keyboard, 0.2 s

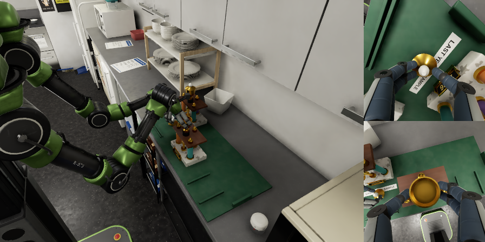R 13 630 802, 47 87 13, 30 -2 -95, 52, tips 0 -35 145, 12 34 146, -12 34 147. L -58 810 1042, 0 100 0, 57 0 82, 30, tips 0 24 145, 12 -23 146, -12 -22 146. Base. Camera 1856, 0 62 78, 100 1 0

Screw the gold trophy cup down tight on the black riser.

R> d1 w1 e25 x15 index 0 -1 0 L> w1
